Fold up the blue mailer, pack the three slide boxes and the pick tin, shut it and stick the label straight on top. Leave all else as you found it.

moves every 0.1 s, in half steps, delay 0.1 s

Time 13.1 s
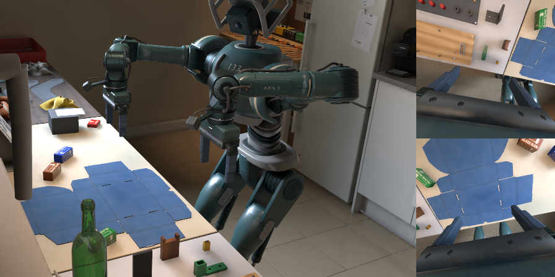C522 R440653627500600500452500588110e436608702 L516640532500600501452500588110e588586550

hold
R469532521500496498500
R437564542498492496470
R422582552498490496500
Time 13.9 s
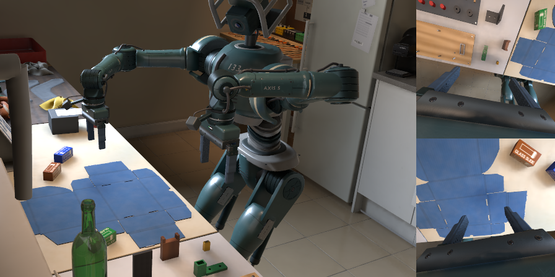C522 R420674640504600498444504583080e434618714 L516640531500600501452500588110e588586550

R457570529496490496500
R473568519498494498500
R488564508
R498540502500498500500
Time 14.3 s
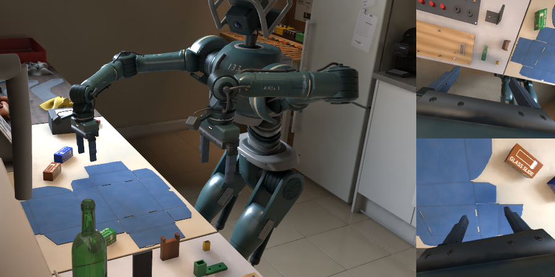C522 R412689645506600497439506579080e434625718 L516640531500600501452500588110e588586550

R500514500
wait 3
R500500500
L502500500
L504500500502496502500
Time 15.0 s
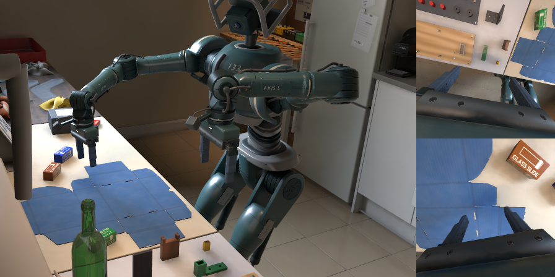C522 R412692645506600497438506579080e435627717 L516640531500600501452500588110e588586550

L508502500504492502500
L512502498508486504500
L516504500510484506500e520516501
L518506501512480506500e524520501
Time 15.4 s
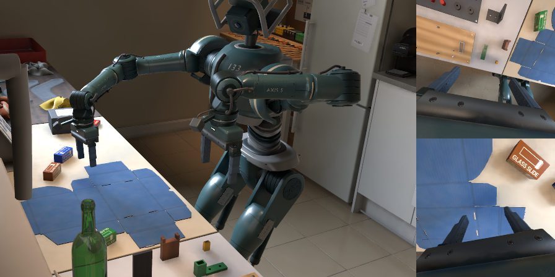C522 R412692645506600497439507579080e435627717 L517640531499600504447496585110e590588550

L518508503516478508500e526530499
L518512505520474507500e528536499
L516516510522474507500e524544497
L510516516526474509500e524552497
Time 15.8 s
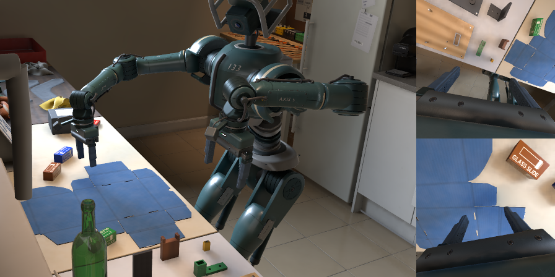C522 R412692645506600497439507579080e435627717 L521642532492599514435484574110e596594550

L505518522530474509500e518558495
L497518526532476507500e512558496
L487518534534478507500e502564492
L477516541536482505500e496570492
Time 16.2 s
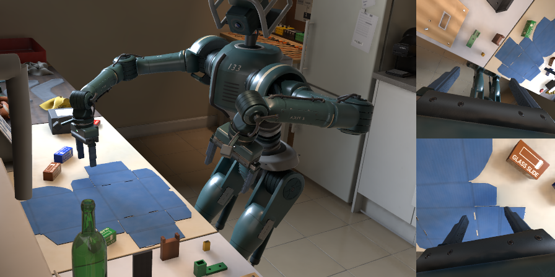C522 R412692645506600497439507579080e435627717 L522645536482593532424466555110e600606549

L467512547538486505500e482570489
L460510553538490501500e470570489
L450504558536496499500e456566487
L442502562534502499500e442558486
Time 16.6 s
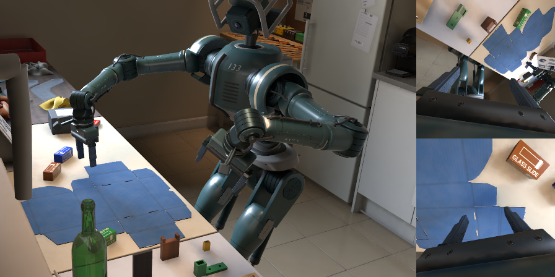C522 R412692645506600497439506579080e435627717 L516648546474580554420451535110e596621547

L434508562528508499500e430552486
L424516560518514497500e418546489
L412528557508518498500e404538491
L404544555496520500500e398528495
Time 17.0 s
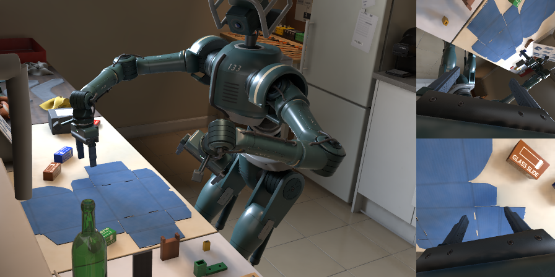C522 R412692645506600497438506579080e435627717 L504649557478569569421446528110e581632545

L402556551486524502500e396516499
L405560547476526505500e398502503
L409560541470526507500e402494509
L417556535466528509500e408486513
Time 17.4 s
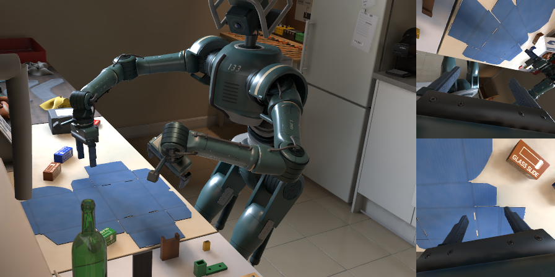C522 R412692645506600497439506579080e435628717 L481660570491574567428449547110e559636544

L423552528462530509500e414482517
L431544522462528507500e421476518
L438534516462526507500e429472520
L444526510462526507500e437470522
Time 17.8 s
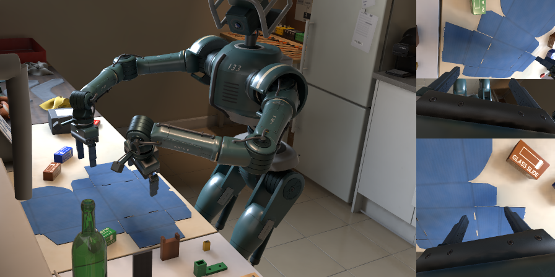C522 R412692645506600497439506579080e435627717 L465671577499588547443461572110e540632548

L450518506464524507500e443468522
L458512501468522507500e453470519
L464508497472518505500e465470517
L472504495476516505500
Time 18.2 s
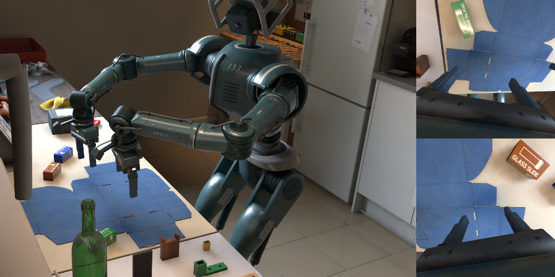C522 R412692645506600497439506579080e435627717 L454675578501597522459480589110e527626552

L476500495482512505500
L484500496488508502500
L492500498492504500500
hold
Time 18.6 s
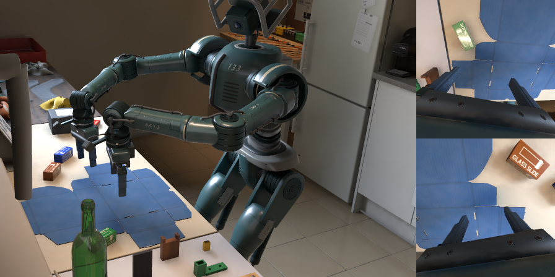C522 R412692645506600497439506579080e435627717 L449676577500600509468492594110e522622555

hold
L500500500
hold
R500504500 L500508500500500500470
R500526498 L498550500e502516502
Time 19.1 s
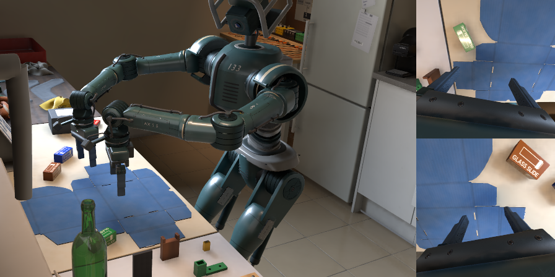C522 R412692645506600497439506579080e435627717 L449676577501600507469494595110e522622556

R498548498 L496594500e498538508
R498562498 L498614500500500500500e498546510
R498558498 L498608502
R500548500 L500592500
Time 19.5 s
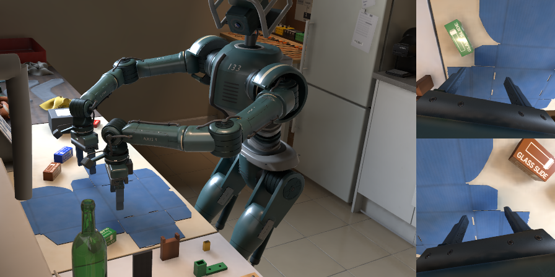C522 R412700645506600497439507579080e436631715 L448692577501600507469493595082e521628557

R500536500 L500578500500500502500
R500532500 L500560500
R500528500 L500544500
R500518500 L500522498
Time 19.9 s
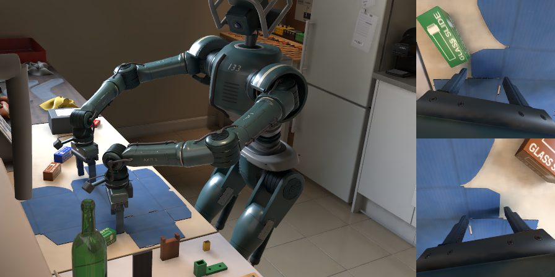C522 R412708645506600497438507579080e437635714 L448708577500600507469493595080e520637560

hold
L498500500
hold
hold
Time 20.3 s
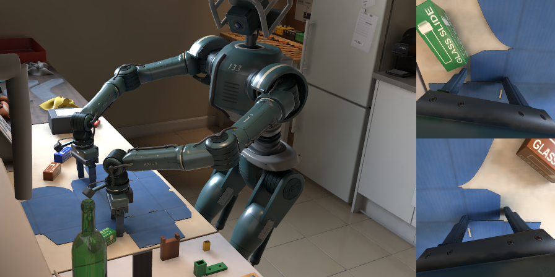C522 R412711645505600497439506579080e437636713 L448712577500600507469493595080e520638561

L498504500
L498506500
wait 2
R504504492 L496504506
R508502484 L494502512
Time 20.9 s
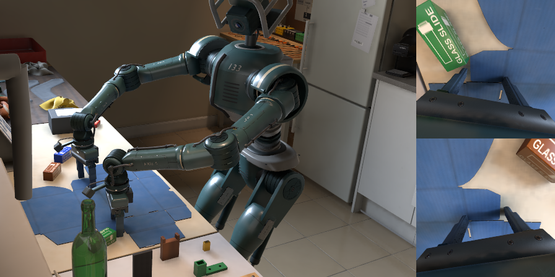C522 R412711645505600497439506579080e437636713 L448712577500600506468494595080e520638561

R509502480500498500500 L492502516500502500500
R509502482502498502500 L492502516498502498500
R508502486504498506500 L494502512490500498500
R508500486504498512500 L492500512484500502500
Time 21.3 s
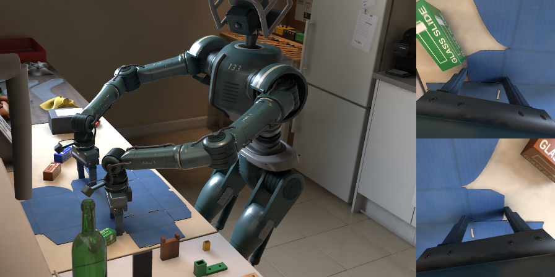C522 R412711643504600500439503579081e437636711 L447712579501600505468496595081e518638562

R508496486499500518500 L492496512486500512500
R508492484487502520500 L492492514491498522500e519488479
R507486482477508523500 L490486514495492530500
R507478480471514523500 L486476516497488536500
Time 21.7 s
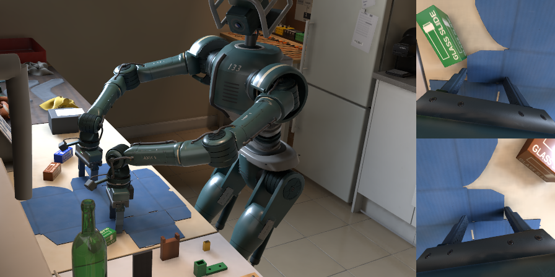C522 R412710643491600500440495580081e436634712 L447711579494600493466505594082e519636560

R505470478469516521500 L484472516501486538500
R505468476469516519500 L485472518501484538500
R507470472473516519500 L483472521501484534500
R509472472476514515500 L483472523501486528500
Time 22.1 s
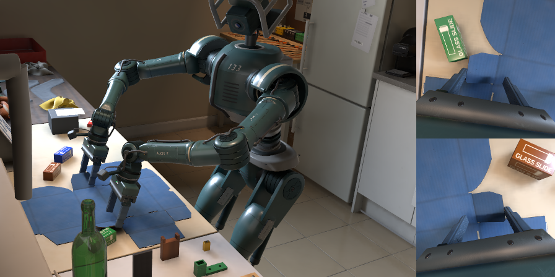C522 R412705640473595484451501587081e436633722 L445706580471595487455499589081e527635555

R513474472482508507500 L485476526505492518500
R515478472488500498500 L487480528508500508500
R519480469490496494500 L485482532510504504500
R517480471492496494487 L485480528508504504487
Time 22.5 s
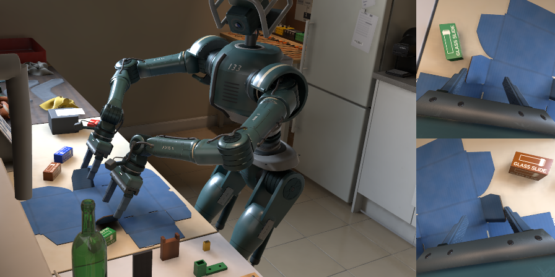C522 R413699636465590476456507590080e436633723 L442700583460590485450492586081e528635554

R515482474490496494500 L489482526510504506500
R513486478488494494474 L491486522512506508479
R511492482486494492500 L491492520514506508500
R511498482486492492477 L491498520514506508479
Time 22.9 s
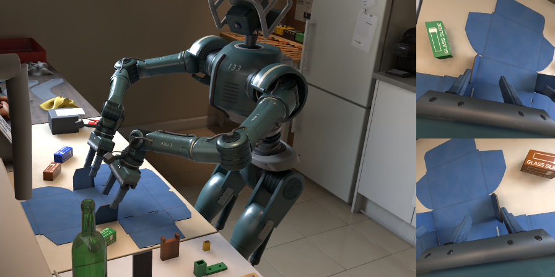C522 R417695631469590468454515587060e436632722 L440696589456590492453485587059e528635554

R511504482484492492500 L491504518514508508500e510504496
R511510482484492490484 L491510518516508510484e510504496
R511516482482492491500 L491516520518510509500e512514498
R511520480482490491500 L491520520518510509500
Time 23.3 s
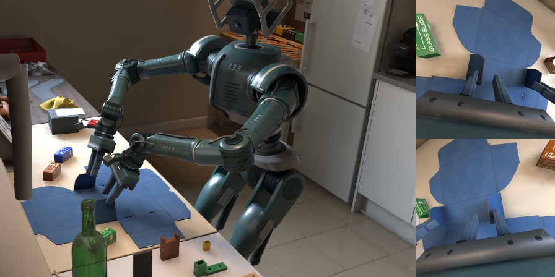C522 R419696627477587457450527582029e436634725 L438697593451587504459473587029e529636554

R511524480482490491500 L489524520518510509500
R511528478482490491500 L489528520518510509500
R511532480486494492500 L491532520512508508500
R510532484492496496500 L492532516506504504500
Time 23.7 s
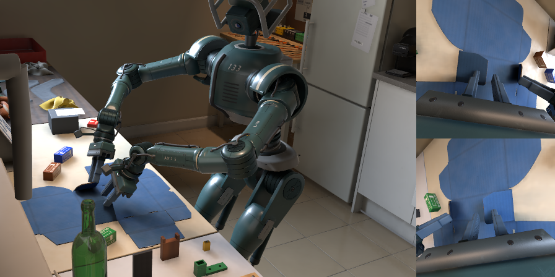C522 R421700623486582444447541574028e438639726 L436701597446582520468458585028e532641554

R508528490 L494528512
R504524494 L496524508
L498514504
R502508498
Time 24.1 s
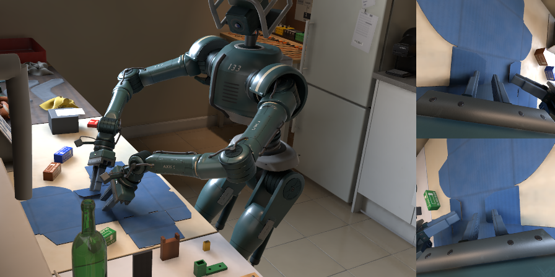C522 R423706620489580441446545571028e439643725 L434707600445580523470455584028e531645556

hold
L500506502502500500500
hold
hold
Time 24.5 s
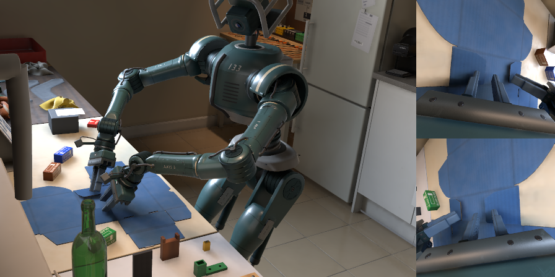C522 R423706620488580441446545572028e439643725 L434707600445580523470456585028e531645556

R498484506502500498500 L504484496500500498500
R494462512504502500500 L508462488496498496500
R485448520512506506500 L509448476488492492500
R483452529522512511500 L513452470480488489500
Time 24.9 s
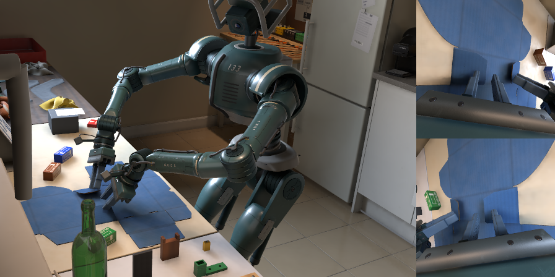C522 R422702621488581443447544573028e438641726 L435704599445581522469457585028e532643555

R479460535524514513500 L517460463476486489500e492460490
R485464540522512511540 L525464463478488487540
R518456551520510501540 L554456486488490484540
R556448564518508493540e495456534 L586450513497492482540
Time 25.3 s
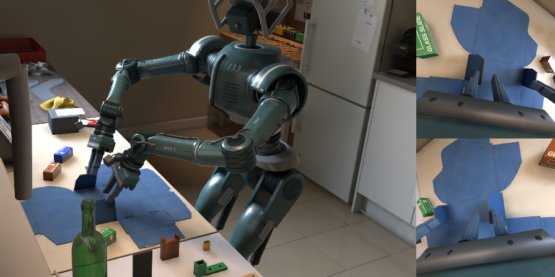C522 R419693629477587457451527583029e436633726 L439695592451587504459473587032e530635553

R576468580516506488540 L609470521501494480539
R581498592516506486532 L619500516503494478500e553486474
R577522592516506484500 L618522512503494478500e555494478
R575532586516506486500 L614532513503494478500e553502482
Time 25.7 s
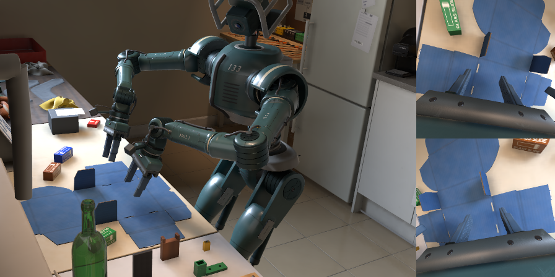C522 R432687645481593469457520588065e436627736 L460688594463593501451480585068e539631548

R570540578516506486500 L603542517503494478500e542510489
R566546566518506485500 L591548519505494478500e530514495
R554552552516506486500 L573554518503494480500
R543558539516506486500 L556558512503492480500
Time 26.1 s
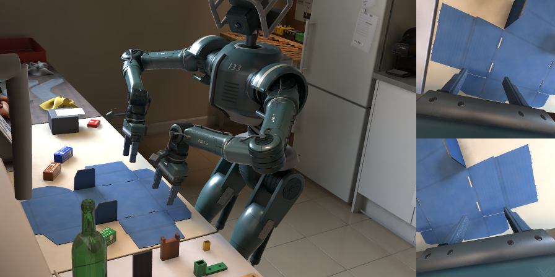C522 R445694660488597479462515591079e439629745 L479695597476597501445485582080e548632545

R527558525516508486500 L534558509503494480500
R514554514514506488500 L518554505503494480500
R506544504508504492500 L508544502
R502532500 L502532500
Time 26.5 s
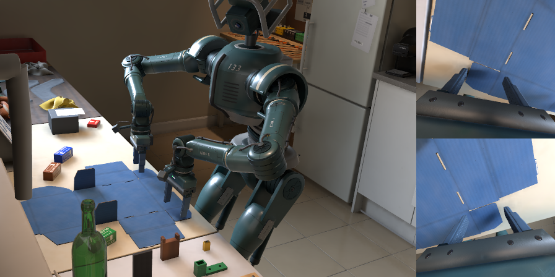C522 R453707667498600491468508594079e440634743 L490708599492600503439492579080e548637547

R500518500 L500518500500500500500
L500506500
L500506500
hold
